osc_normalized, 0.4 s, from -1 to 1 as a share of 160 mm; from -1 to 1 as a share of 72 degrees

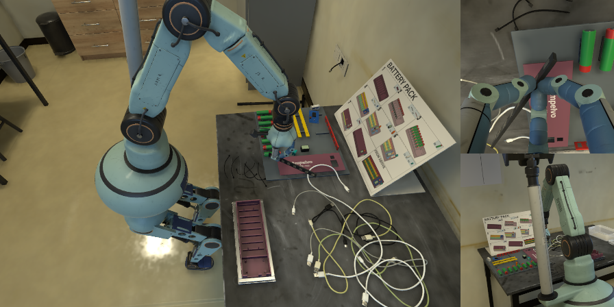R 388 -39 100, 1 0 -100, 58 82 0, 1, tips 0 -10 147, 7 5 145, -5 5 146. Base. Camera 213 -659 880, 1 64 -77, 100 -6 -5

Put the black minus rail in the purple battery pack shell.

[-0.464, -0.564, -0.002, 0.008, -0.002, -0.390, 1.00, 0.000, 0.000, 0.000, 0.000, 0.000, 0.000, 0.000, 0.000, 0.000, 0.000, 0.000, 0.000]
